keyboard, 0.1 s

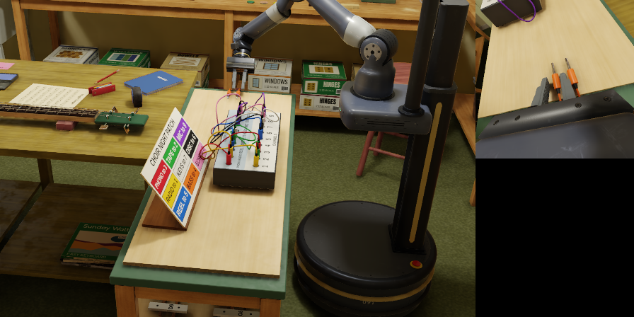R 26 954 2240, -8 65 -75, -99 0 10, 24. Base. Camera 998, 1 49 87, 100 -2 0

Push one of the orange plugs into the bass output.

> f5 s1
